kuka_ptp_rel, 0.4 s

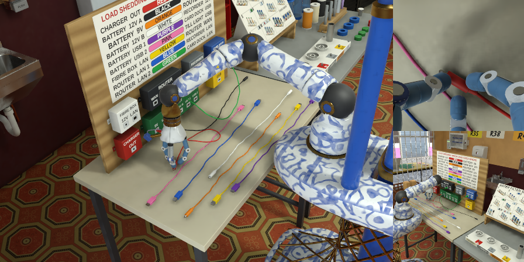R joints 11 71 70 87 120 -65 -50, 505 296 23, -9 18 -98, 42 -88 -20, 19, tips 0 -17 146, 15 9 147, -15 9 147. Torso joints 557. Base. Camera -273 1089 975, 52 -61 -60, -80 -60 -8

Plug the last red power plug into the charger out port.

PTP_REL {A1 -0.39, A2 0.55, A3 -0.49, A4 -0.19, A5 -0.40, A6 0.49, A7 0.11}
GRIP(20.1)
SET_thumb({thumb_x 0.0, thumb_y -1.1, thumb_z 0.0})
